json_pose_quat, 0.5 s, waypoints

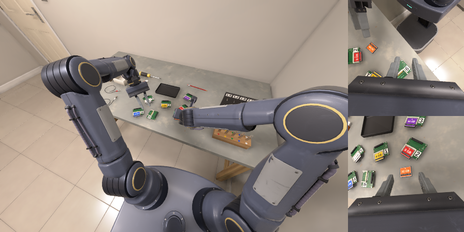R 443 92 78, 56 28 -78, 10 -96 -27, 59. L 415 292 134, -36 -45 -82, -66 74 -12, 29. Camera 44 22 620, 57 16 -80, 27 -96 0
{"right": {"position": [0.443, 0.092, 0.078], "rotation": [0.147, -0.943, -0.005, -0.299], "gripper": 0.059}, "left": {"position": [0.415, 0.292, 0.134], "rotation": [0.257, 0.323, -0.897, 0.157], "gripper": 0.029}}

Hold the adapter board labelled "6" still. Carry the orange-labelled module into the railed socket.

{"right": {"position": [0.454, 0.111, 0.056], "rotation": [0.045, -0.951, -0.038, -0.304], "gripper": 0.053}, "left": {"position": [0.466, 0.267, 0.079], "rotation": [0.281, 0.067, -0.957, 0.034], "gripper": 0.020}}
